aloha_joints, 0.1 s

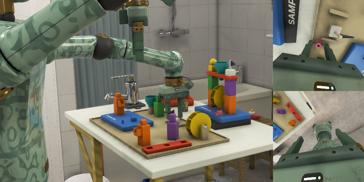R joints 132 10 -90 90 -97 117 -138, 411 14 340, 0 0 -100, 0 -100 0, 110. L joints 96 50 -109 44 129 -86 -49, 576 527 25, 1 1 -100, -92 -39 -1, 41. Torso joints 280. Base. Camera 342 -1116 485, 5 98 -21, 100 -6 -4
[1.667, 0.867, -1.901, 0.769, 2.251, -1.496, -0.860, 0.38, 2.308, 0.168, -1.570, 1.566, -1.697, 2.046, -2.404, 1.00, 0.280, 0.000, 0.000, 0.000]

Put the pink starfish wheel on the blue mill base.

[1.668, 0.868, -1.902, 0.773, 2.250, -1.497, -0.858, 0.12, 2.308, 0.168, -1.570, 1.566, -1.697, 2.046, -2.404, 1.00, 0.280, 0.000, 0.000, 0.000]
